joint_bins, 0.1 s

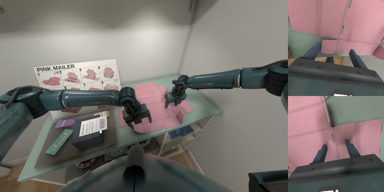R joints 97 39 -122 91 -92 55 42, 526 -214 16, 17 3 -98, 18 -98 0, 60. L joints 79 24 -95 108 -104 71 -85, 386 -8 43, 4 -23 -97, 16 -96 23, 91. Torso joints 360. Base. Camera 110 -4 494, 73 -5 -68, -7 -100 0

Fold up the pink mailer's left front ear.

128 128 128 128 128 128 128 138 129 125 130 128 127 127 130 208 128 128 128 128
